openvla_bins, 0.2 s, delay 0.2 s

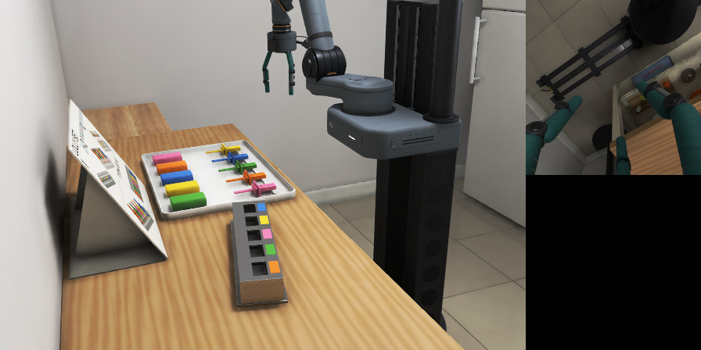R 72 -305 1922, 4 93 37, 46 31 -83, 96. Base. Camera 568, -4 -93 -37

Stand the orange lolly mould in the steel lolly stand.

107 144 102 126 104 119 144 128 128 128
